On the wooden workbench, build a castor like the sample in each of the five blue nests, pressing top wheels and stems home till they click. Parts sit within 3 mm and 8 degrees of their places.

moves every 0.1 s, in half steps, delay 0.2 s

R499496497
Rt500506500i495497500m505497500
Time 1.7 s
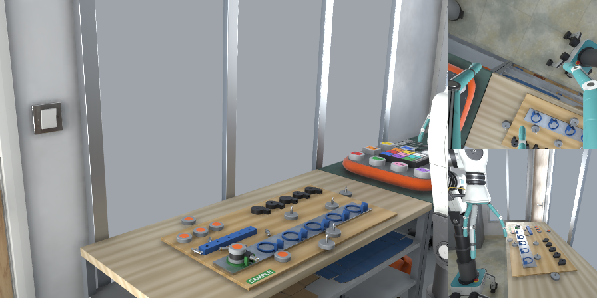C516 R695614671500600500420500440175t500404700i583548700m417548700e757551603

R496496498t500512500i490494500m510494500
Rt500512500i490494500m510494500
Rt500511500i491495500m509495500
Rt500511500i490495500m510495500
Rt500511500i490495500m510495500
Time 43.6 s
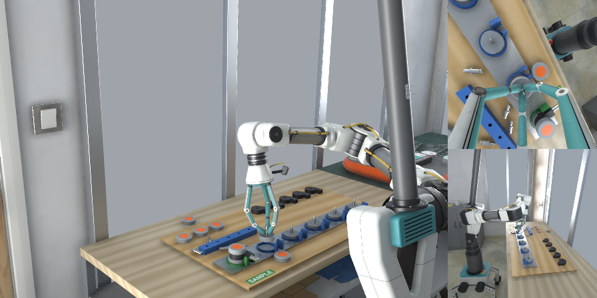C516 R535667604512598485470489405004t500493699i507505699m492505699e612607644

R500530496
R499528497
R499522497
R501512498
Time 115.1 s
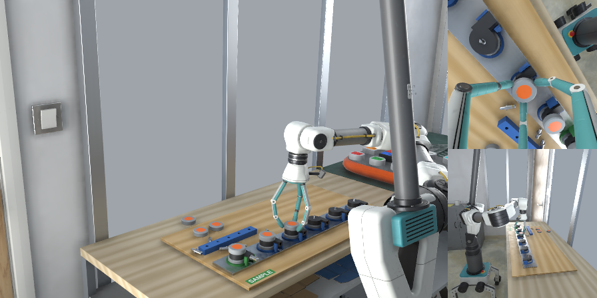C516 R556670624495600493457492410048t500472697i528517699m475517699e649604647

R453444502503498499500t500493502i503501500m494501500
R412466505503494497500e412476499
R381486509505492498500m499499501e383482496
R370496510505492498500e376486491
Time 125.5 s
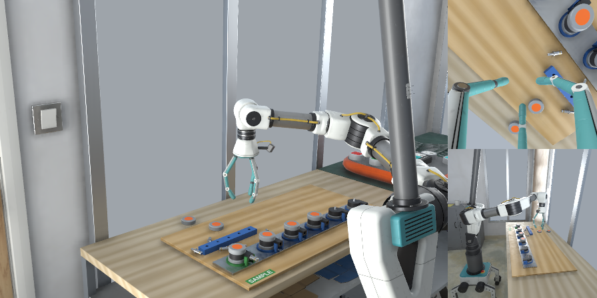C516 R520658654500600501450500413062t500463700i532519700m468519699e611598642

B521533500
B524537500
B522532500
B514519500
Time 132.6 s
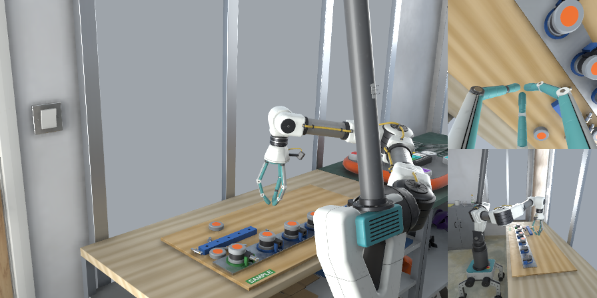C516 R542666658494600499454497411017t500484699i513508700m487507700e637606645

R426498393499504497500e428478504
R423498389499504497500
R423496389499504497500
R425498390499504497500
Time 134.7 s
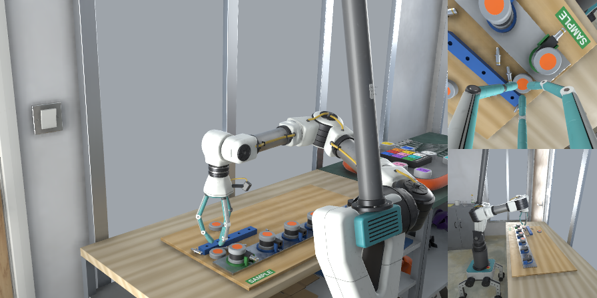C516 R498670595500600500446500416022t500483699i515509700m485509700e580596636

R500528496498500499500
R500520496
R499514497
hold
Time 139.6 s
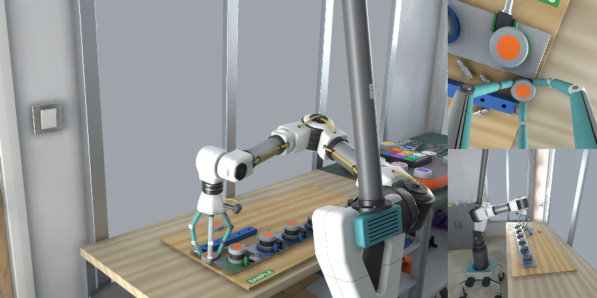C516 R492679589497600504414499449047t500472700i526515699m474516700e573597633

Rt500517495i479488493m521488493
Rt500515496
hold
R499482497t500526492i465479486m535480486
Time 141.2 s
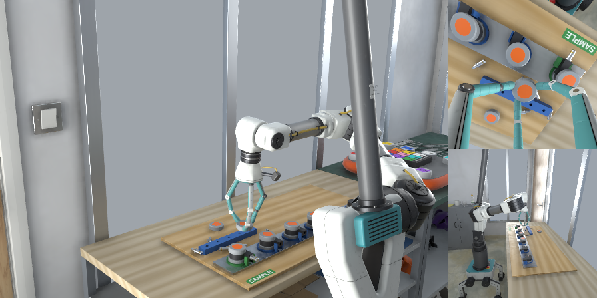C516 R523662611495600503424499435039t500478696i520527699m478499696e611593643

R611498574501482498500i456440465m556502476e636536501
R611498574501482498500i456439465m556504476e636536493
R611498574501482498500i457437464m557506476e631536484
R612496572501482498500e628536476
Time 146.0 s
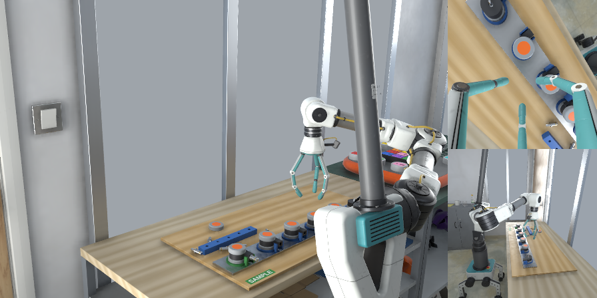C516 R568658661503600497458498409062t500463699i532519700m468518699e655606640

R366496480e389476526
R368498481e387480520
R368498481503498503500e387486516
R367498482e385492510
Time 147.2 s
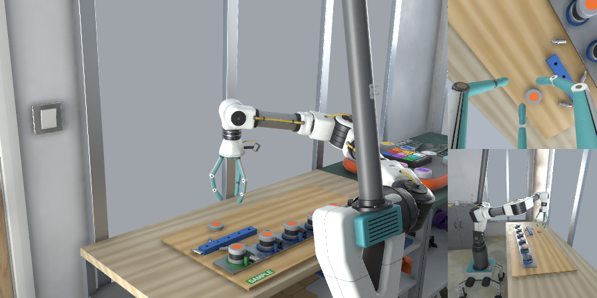C516 R505658653501600500460501408062t500463699i532519700m468518699e595599642

hold
hold
hold
hold
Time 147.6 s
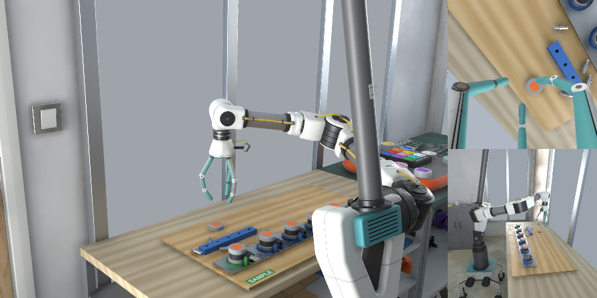C516 R501658652501600500460501408062t500463699i532519700m468518699e591599641

B496500500
B484498500
B467497500
B455495501
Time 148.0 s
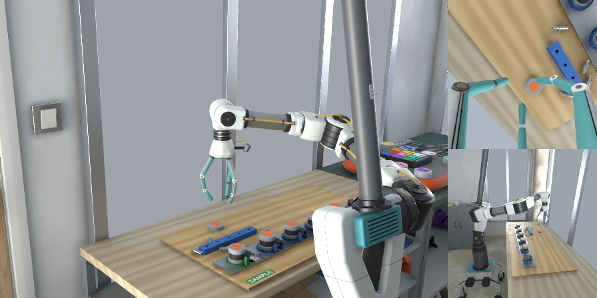C516 R503659650501600500460500408062t500463699i532519700m468518699e593599639

B452495501
B457495500
B469497500
B486499500
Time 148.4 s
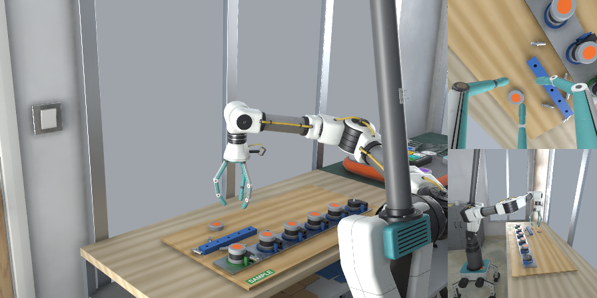C516 R515658637500600501460501408062t500463699i532519700m468518699e606599626

hold
hold
hold
hold
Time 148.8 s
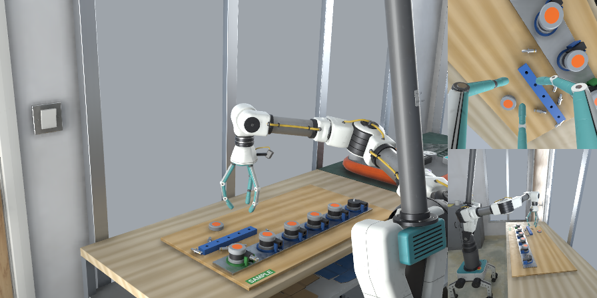C516 R517659634501600500460501408062t500463699i532519700m468518699e607599623

hold
hold
hold
hold
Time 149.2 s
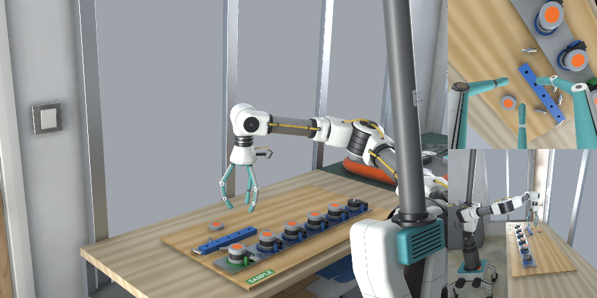C516 R517658634501600500460501408062t500463699i532519700m468518699e608599623

R472498509
R443502522
R411518534500500500500
R403536539
R411554534
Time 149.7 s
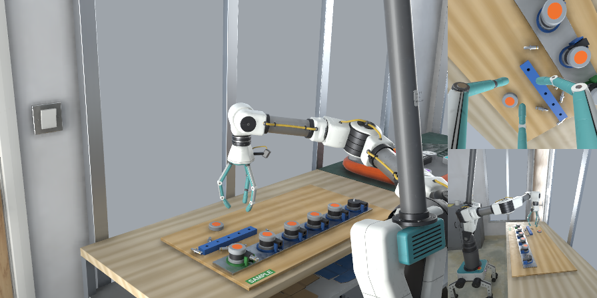C516 R512659637501600500460500408062t500463699i532519700m468518699e599600620

R433560526
R460546515e452526475
hold
R496504500501500503500
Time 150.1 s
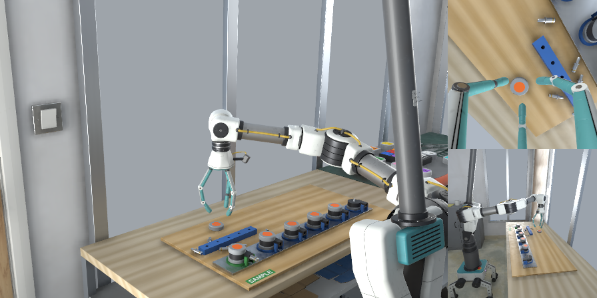C516 R497669643501600500460500408062t500463699i532519700m468518699e584606614

hold
hold
hold
R500514496
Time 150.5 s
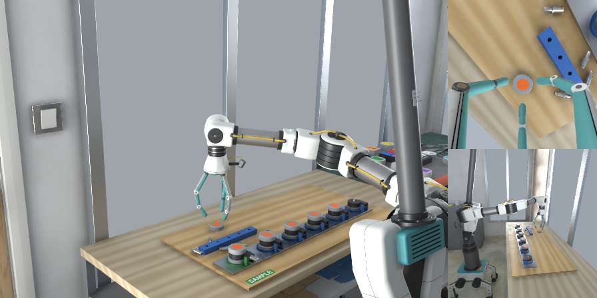C516 R496670643500600500460500408062t500463699i532519700m468518699e584606614

R500530496
R500546496
R500546496t500503500i497498500m502499500
R500538496t500505500i495497500m504498500
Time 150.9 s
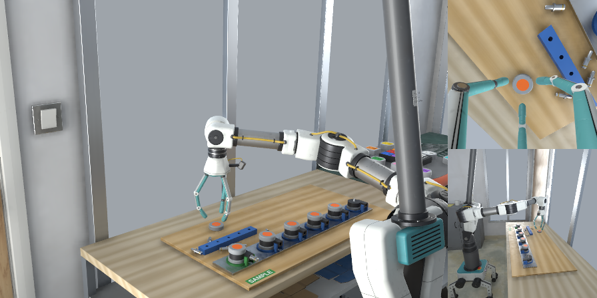C516 R496673643500600500460500408062t500463699i532519700m468518699e584608614

R500526496m504498500
Rt500505500i495497500m504498500
Rt500505500i495497500m504498500
R502500496t500505500i495497500m504498500
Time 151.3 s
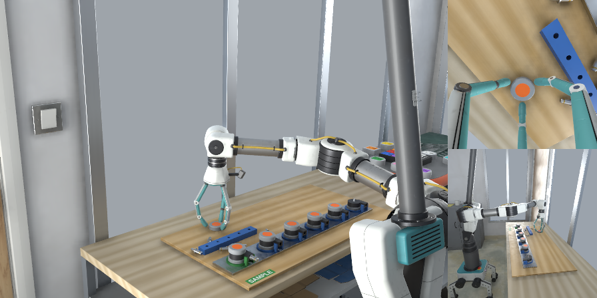C516 R496679643500600500460500408052t500468699i527516700m472516699e585611615

Rt500505500i495497500m504497500
Rt500508498i488493496m511494497
R499494497t500527491i466480486m534480487
R499466497t500543481i447469470m553469471
R503434497t500547479i442466465m559466466e492468490
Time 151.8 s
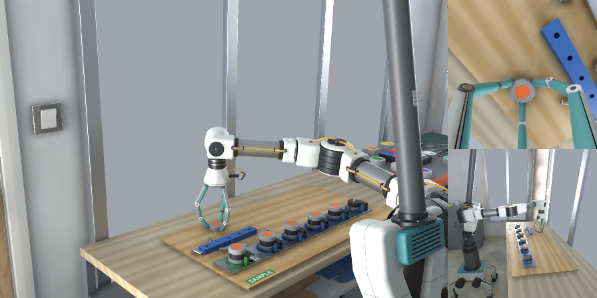C516 R496680643500600500460500408044t500473699i523514699m474515699e585611615

R522408504t500544480m558465465e512454497
R548404511t500542482i442466465
R584432524500502500500m558463465
R609462531
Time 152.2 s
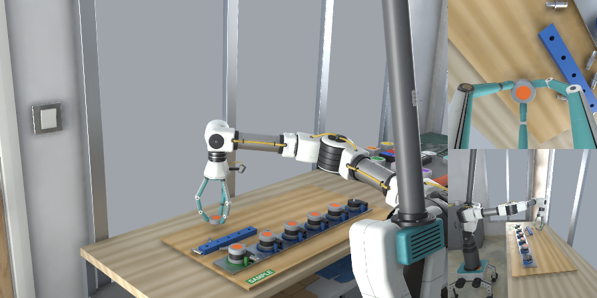C516 R498669643500600500460500408041t500476697i523514699m475517699e587605615

R626486537e620498551
R630494538e626500543
R631498537e623502535
R629498536i441467465e617508528
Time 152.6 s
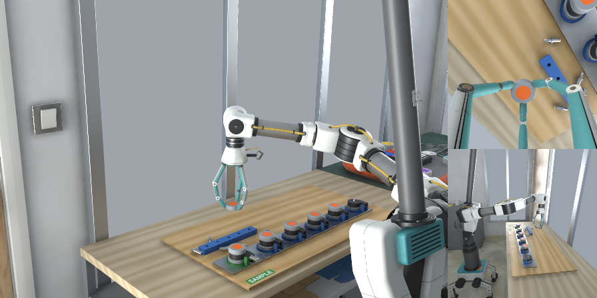C516 R516663649499600500459500409041t500476697i523514699m475516699e607603624

R629498536500502500500e613508522
R628496537
R630496538t500542483m558464466
R631496537499502497500
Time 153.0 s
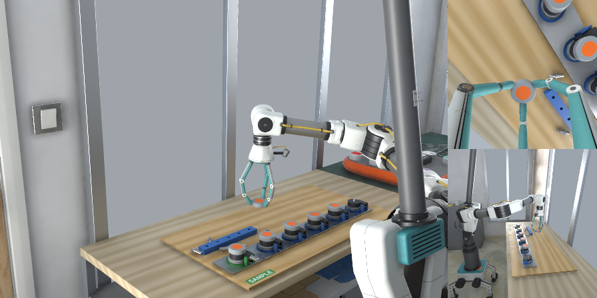C516 R538663656499600500459500409041t500476697i523515699m475516699e629603628

R630498538e603516497
R628498537e601514492
R631498537e598514488
R629496536e596512483
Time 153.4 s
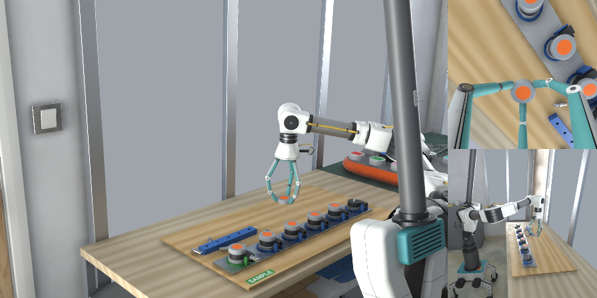C516 R563663664499600500458500409041t500476697i522515699m475516699e647606628

R630496538500502500500i441468464m558465465
R628496537
R630498538
R630498538
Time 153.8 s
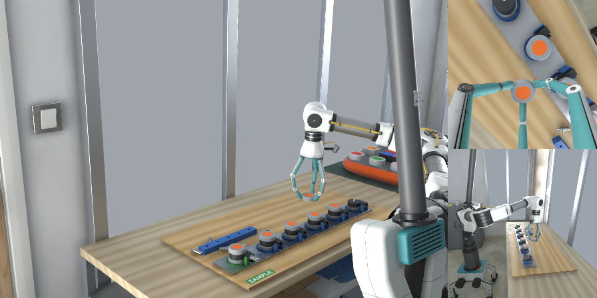C516 R585663671499600500457499410041t500476697i522515699m474516699e664608625

R630496538t500541483i443470466
R627498535e566512471
R615506532501502498500
R596514527i442471466
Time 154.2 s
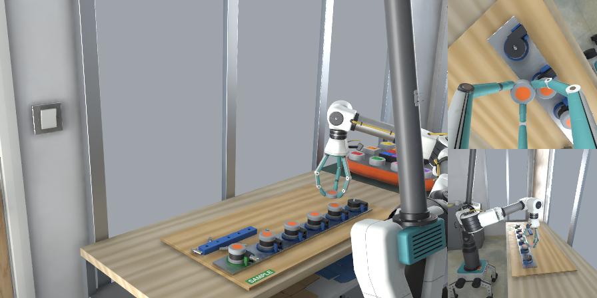C516 R607663678499600500457499410041t500476697i522513699m473517699e677611620

R560514517
hold
R507500499
Rt500540484i442472466
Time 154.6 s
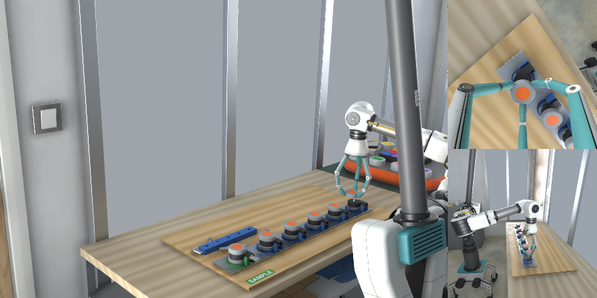C516 R620666682499600500456499410041t500476697i522513699m473517699e683613617

R500496496
hold
hold
hold
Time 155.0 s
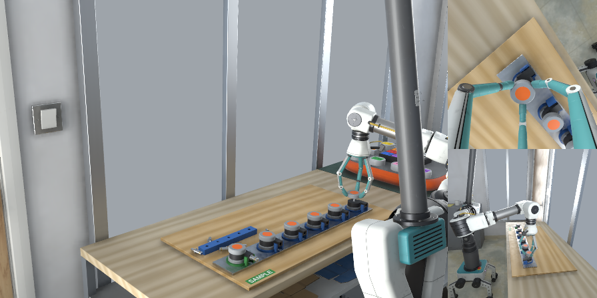C516 R620666682500600500456500410041t500476697i521514698m473516699e684613617

R497494497
hold
hold
R499496497i443472467m561466464
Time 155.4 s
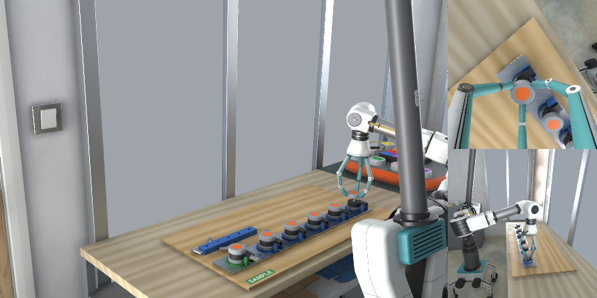C516 R620665682500600500456500410041t500476697i521514698m472516699e683613617

hold
hold
R503500495497500503500
R505506494495500506500t499539485
R507512494495500506500
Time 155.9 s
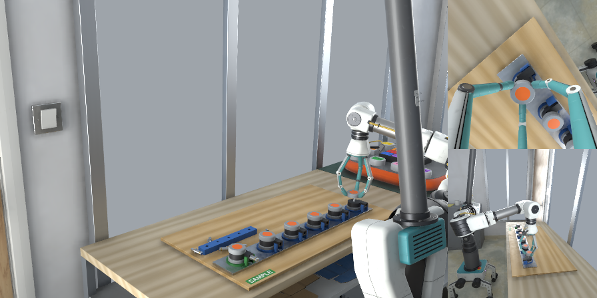C516 R620665682500600500456500410041t500476697i521514698m473516699e683613617

R504518495496500505500
R502522496
R502524496
R502526496
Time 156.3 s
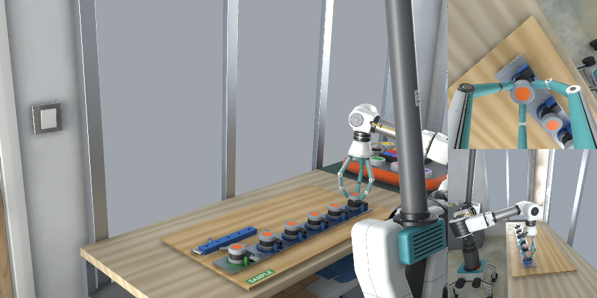C516 R621668682497600497456496410041t500476697i521514698m473516699e684614617

R500526496
R499526497t499538486i443473468m562466464
Rt500543481i446466467m560465466
hold
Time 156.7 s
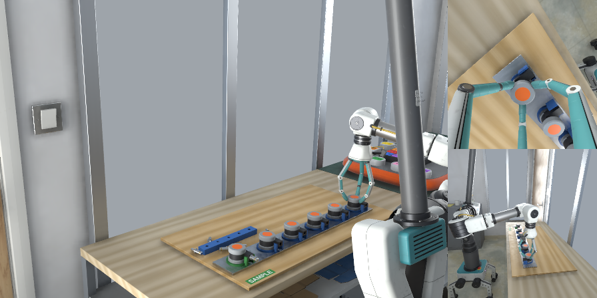C516 R621670682496600498456496410041t500476697i520514698m472516699e685615616

hold
hold
R499510497t500522493i470482488m533481488
R499498497t500500501i500500501m500500501
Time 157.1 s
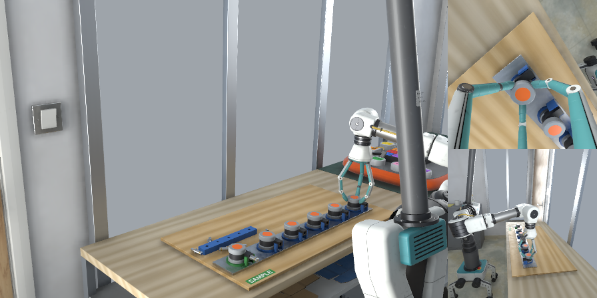C516 R621671682496600497456496410041t500477696i521514698m473517699e685615617

R499496497t500499500m499500500
Rt500499500i501500500m499500500
R500496496t500499500i501500500m499500500
R498488495t500498500i501501499m499501500
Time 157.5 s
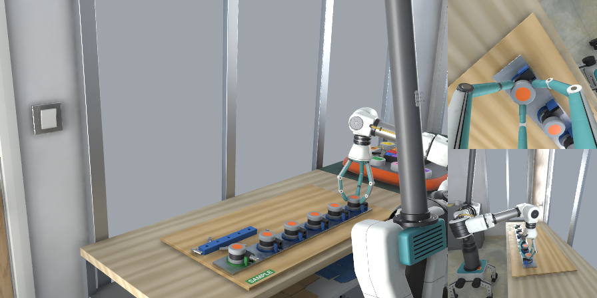C516 R621671682496600496456495410046t500474697i523515699m470518700e685615617

R493462492502496501500t500491501i508504500m496502500
R481438484502488501500t500490502m496502500
R449442463502468501500m498501500e477480511
R414464438503448499500t500501502i498498501m503498500e472482513
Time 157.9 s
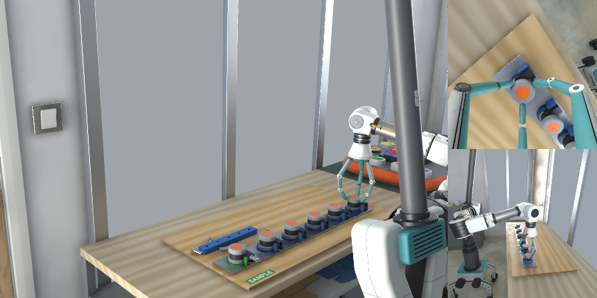C516 R619664681496600497460496409060t500465698i530519699m466520700e684614617

R389486422503434499500t500509501i492494501m508495500e463486518
R380494418504428502500t500511501i491494501m510494500e458486520
R380498416502426501500t500513500i490494500m510494500
R380498416502426501500t500506500i495497500m511494500
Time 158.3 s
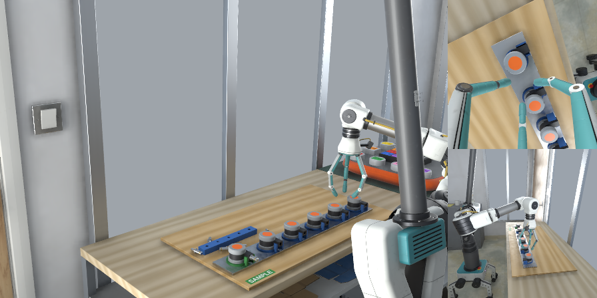C516 R601662669497600498497498400042t500474700i523513700m475515700e679611619

R378498417502426501500t500506500i495497500m504497500
R378498417502428501500t500503500i496498500m505497500e431490525
R378498417502428501500t500506498i494496498m505497498e423484524
R380498416502428501500t500515495i483490493m518490493
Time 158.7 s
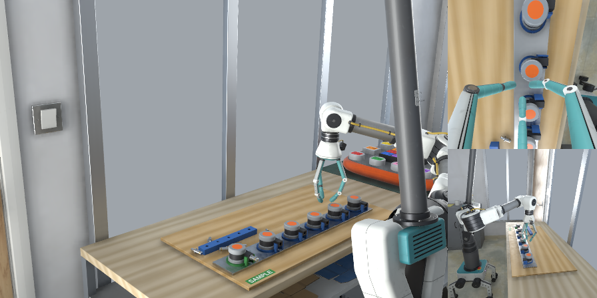C516 R581662655499600498539499408026t500481700i517510700m482510700e668609624

R380498416501426503500t500499500i500499500m501499500
R380498416502426501500t500495502i504503502
R380498418502426501500e400494515
R378498417502428501500e394490510
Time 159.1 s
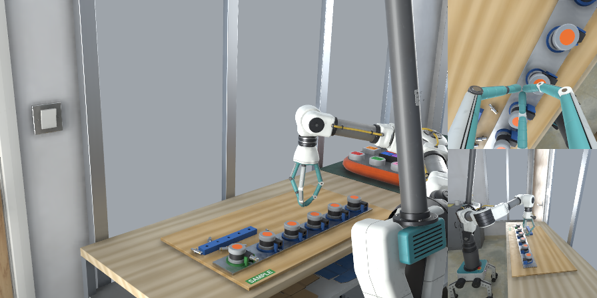C516 R563662643499600499571500429017t500484699i512507698m488507698e653606627

R380498418502428501500e392490505
R380498416500428500500e385494500
R380498416500426500500e384498494
R380500418500428500500e380500488
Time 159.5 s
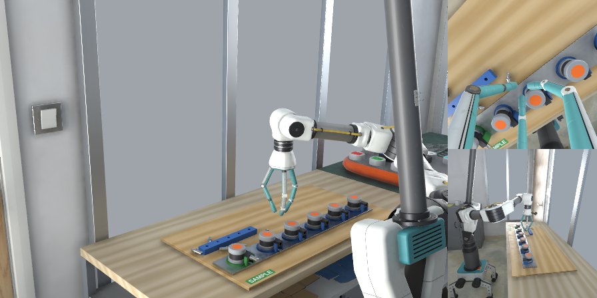C516 R540662627500600499596500470023t500482700i515509699m485509699e633604628

R381510418502436501500e382506483
R387524421502446501500e388514479
R400540429502464501500e402522479
R419550442e423528482
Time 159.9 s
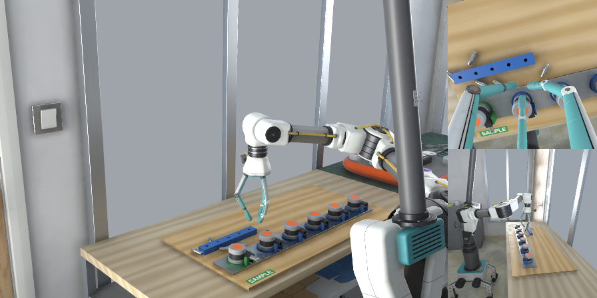C516 R520664614501600500600499507023t500482700i515509699m485509699e612604626

R449538463499494502500e452522489
R475520482
hold
hold
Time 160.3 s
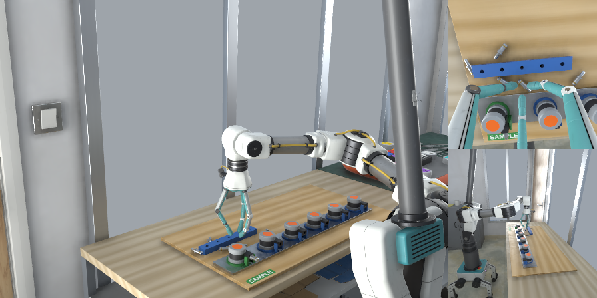C516 R511671608501600500599500512023t500482700i515509699m485509699e601607623

hold
hold
R501498498
R503500499
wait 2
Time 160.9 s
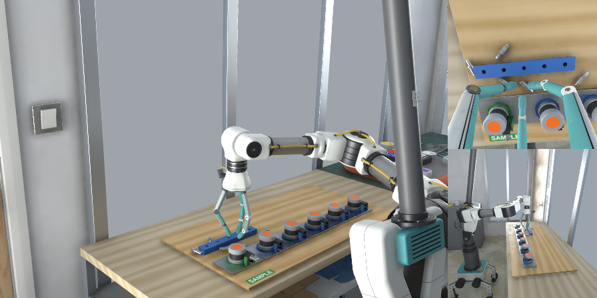C516 R511671608500600499599500512023t500482700i515509699m485509699e602607623

hold
hold
R498516495
R496532494502500501500
R496542494
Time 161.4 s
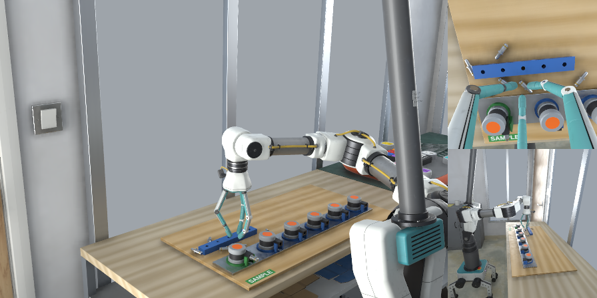C516 R512671608500600499599500512023t500482700i515509699m485509699e602607623

R497540497
R499532497
R499524497t500503500i498499500m502499500
R501516498t500505500i496497500m504498500
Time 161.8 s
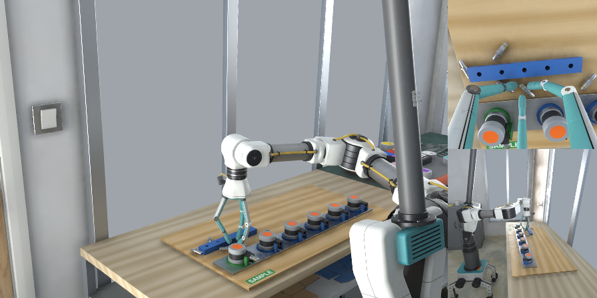C516 R511678608500600500599500512023t500482700i515509699m485509699e602611624

R502510496t500506500
Rt500505500i496497500m504498500
R501506498501498498500t500505500i496498500m504498500
Rt500505500i496498500
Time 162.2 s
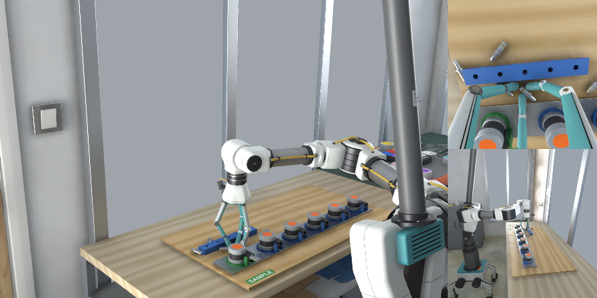C516 R511680608499600500599501512014t500487700i512506699m488507699e602613624

R501506498t500501500i499500500m501500500
Rt500505498i494496498m506496498
Rt500509496i488492495m512493495
Rt500513495i484490493m516491493
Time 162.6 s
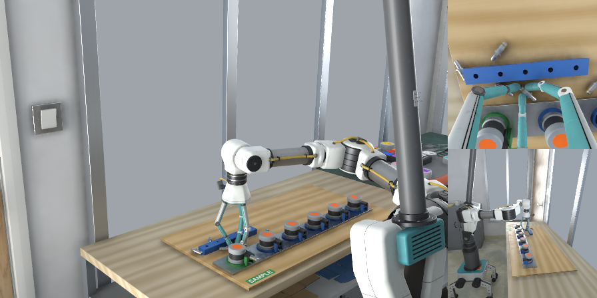C516 R511680608500600500599500513011t500489700i511506700m489506699e602613624

Rt500511496i485491494m515494494
Ri485492494m514495495
hold
R495500496m514496495
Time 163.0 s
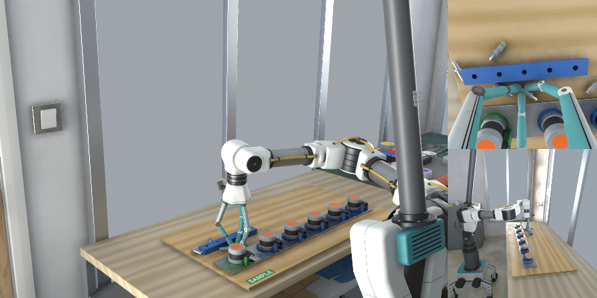C516 R511680608500600501599500513007t500491698i510505698m491504698e602613624

R493498497
R490494498
R490492498
R493492497t500508497i484490494m515496495
